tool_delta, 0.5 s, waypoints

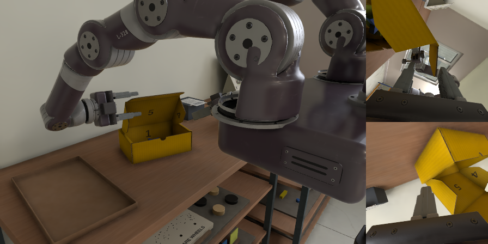R 49 320 949, -83 45 32, -45 -23 -86, 0. L -147 234 803, 79 4 61, -12 -97 23, 50. Base. Camera 428, 0 34 94, 100 0 0

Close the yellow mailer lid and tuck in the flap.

R500493498 L505512503503500486452 B500500500
